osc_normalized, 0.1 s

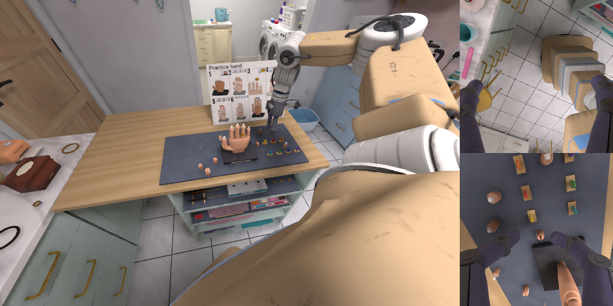R 367 -526 105, 3 4 -100, -72 69 1, 35, tips 0 -27 146, 0 24 146. L 305 298 336, 0 0 -100, 0 -100 0, 126, tips 0 75 146, 0 -74 147. Base. Head -40 48. Camera 79 -53 537, 51 -43 -74, -65 -76 0

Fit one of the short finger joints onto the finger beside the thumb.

[0.014, -0.051, -0.026, 0.000, 0.005, -0.016, 0.42, 0.000, 0.007, 0.001, 0.000, 0.000, 0.000, 0.000, 0.000, 0.000, 0.000, 0.000, 0.000, -1.00, 0.000, 0.000, 0.000, 0.000, 0.000, 0.000, 0.000, 0.000, 0.000, 0.000, 0.000]
